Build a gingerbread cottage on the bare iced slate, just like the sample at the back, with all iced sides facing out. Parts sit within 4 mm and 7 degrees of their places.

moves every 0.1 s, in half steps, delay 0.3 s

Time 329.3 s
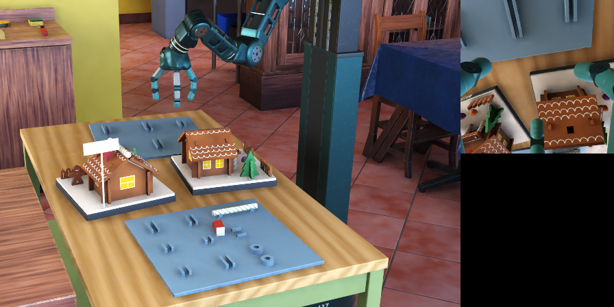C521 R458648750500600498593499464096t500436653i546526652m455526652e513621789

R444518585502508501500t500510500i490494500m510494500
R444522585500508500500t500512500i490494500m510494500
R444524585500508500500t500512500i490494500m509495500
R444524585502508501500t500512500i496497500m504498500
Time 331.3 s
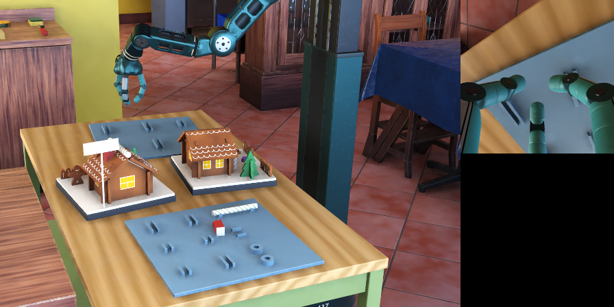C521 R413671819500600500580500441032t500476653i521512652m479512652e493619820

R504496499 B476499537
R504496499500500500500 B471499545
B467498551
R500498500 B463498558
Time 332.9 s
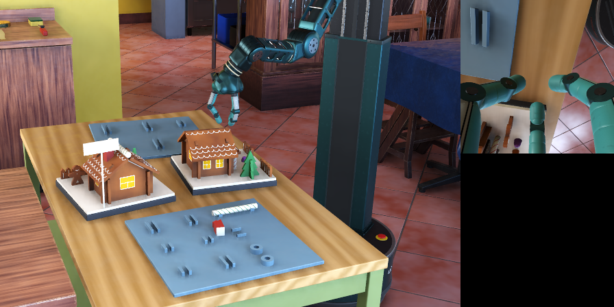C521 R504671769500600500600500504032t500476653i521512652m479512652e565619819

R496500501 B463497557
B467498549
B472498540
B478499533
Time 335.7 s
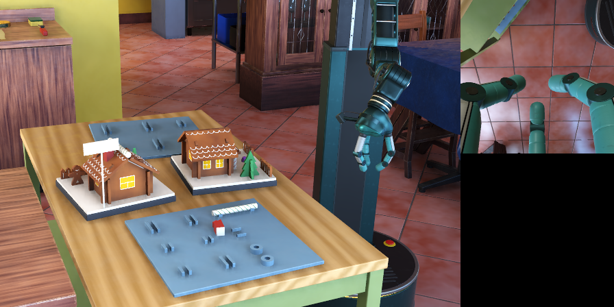C521 R600671676500600500578500563032t500476653i521512652m479512652e619619753

B568503526
B566502525
B562502524
B558502524
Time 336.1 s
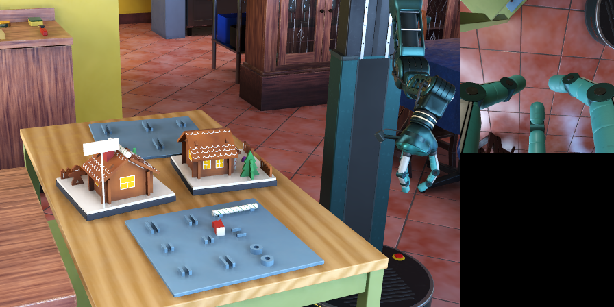C521 R621671643500600500572500570032t500476653i521512652m479512652e633619722

B555502522
R499498502 B551502519
B546501517
R498498501 B540501515
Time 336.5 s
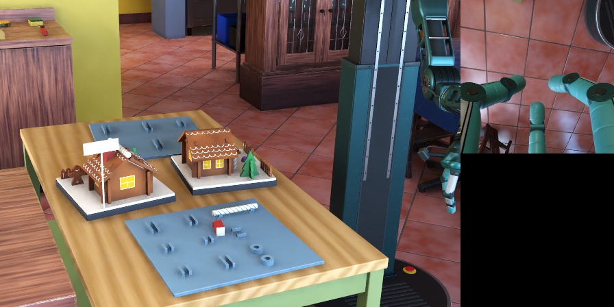C521 R641671616500600500566500575032t500476653i521512652m479512652e646619696

B535501514
B529501512
B523501508
B516501505
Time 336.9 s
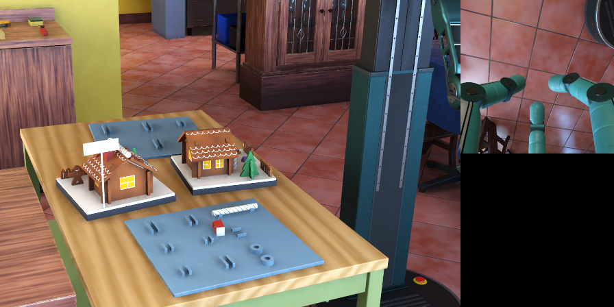C521 R657672598500600500561500579032t500476653i521512652m479512652e658619677

B510501503
hold
B502501497
B504501491
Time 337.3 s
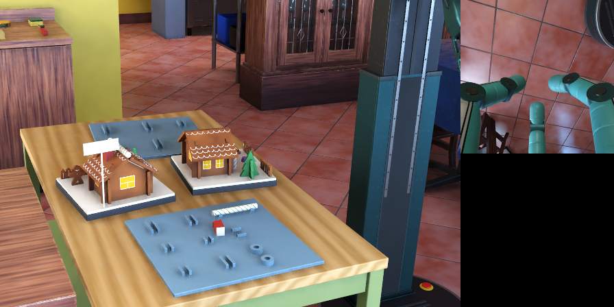C521 R666671588500600500559500581032t500476653i521512652m479512652e664619668

B507500482
B510500472
B513500463
R499502498500502500500 B516500455
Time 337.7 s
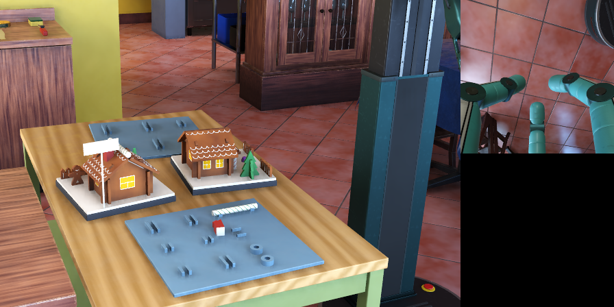C521 R664671587500600500560500580032t500476653i521512652m479512652e664619666

R496500499 B519500447
B521499439
B523499432
B525499427
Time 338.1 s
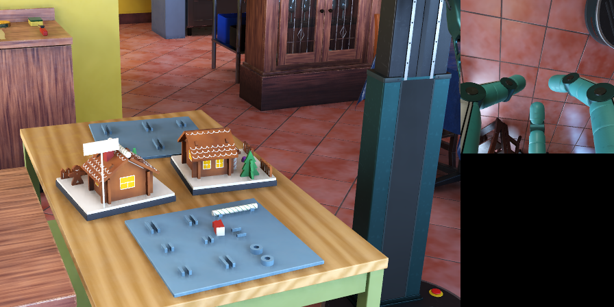C521 R651671581500600500568500574032t500476653i521512652m479512652e658619659

B527498422
R498500501 B528498417
B529497415
B530497412
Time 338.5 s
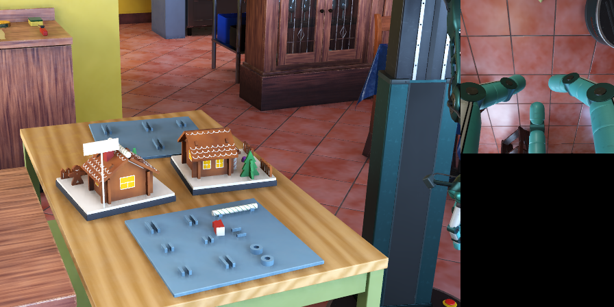C521 R626671573500600500580500560032t500476653i521512652m479512652e647619649

B531497412
B531497413
B531497414
B530497416
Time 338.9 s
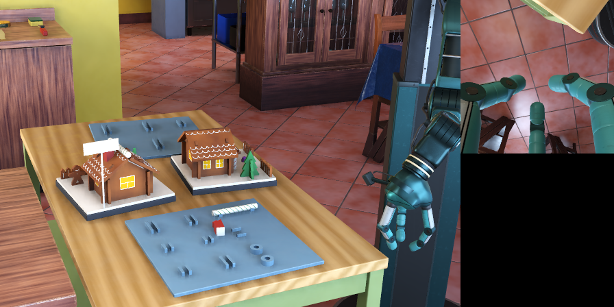C521 R590671571500600500592500539032t500476653i521512652m479512652e629619640

B529497418
B528497421
B527497426
R500500500 B526497432
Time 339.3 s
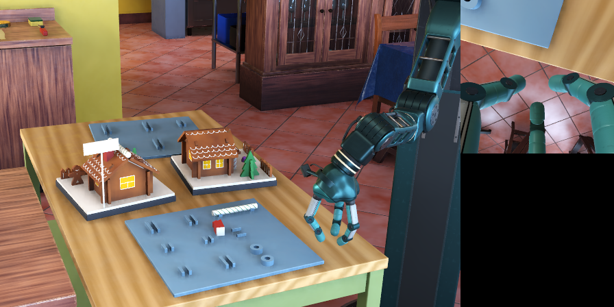C521 R554671578500600500599500515032t500476653i521512652m479512652e609619634

B524497438
B521498445
B519498452
R502498499 B516498458
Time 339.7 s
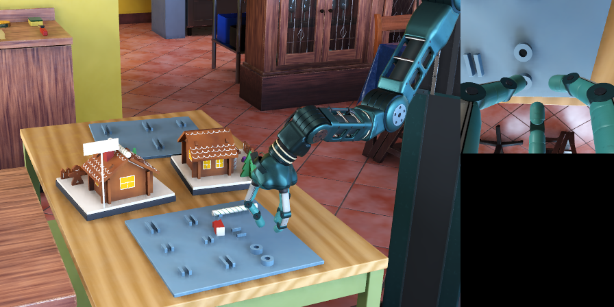C521 R523671592500600500600500491032t500476653i521512652m479512652e590619634

B514498464
B511498472
B508499480
B504499488
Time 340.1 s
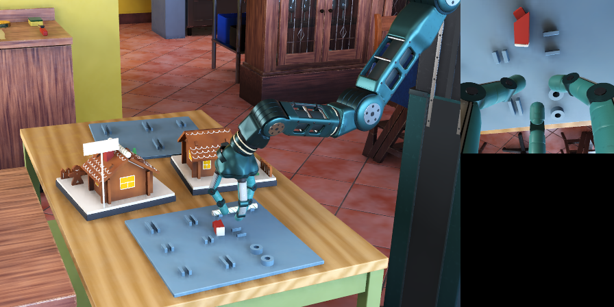C521 R504671605500600500597500476032t500476653i521512652m479512652e577619636

R502498499
hold
hold
hold
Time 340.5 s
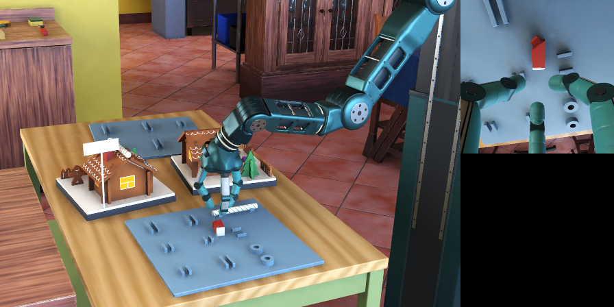C521 R497671611500600500595500470032t500476653i521512652m479512652e572619638

hold
R500524500500498500500 B500500500
R502546501500496500500
R504548501
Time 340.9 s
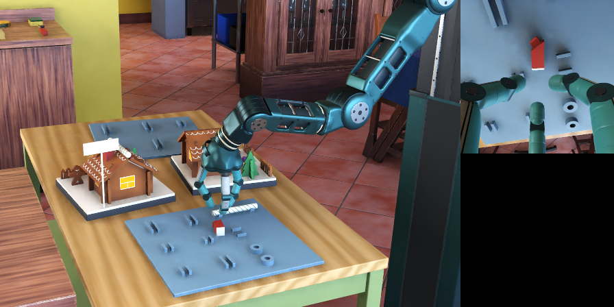C521 R497671611500600500595500469032t500476653i521512652m479512652e572619638

R502538501500498500500
R500522500500498500500
hold
hold
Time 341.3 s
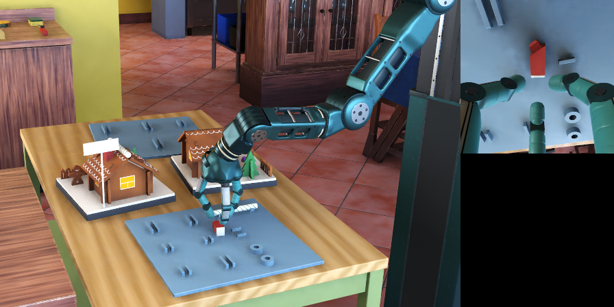C521 R498679611500600500596500471032t500476653i521512652m479512652e572619638

hold
R502516501
R500532500
R501534498
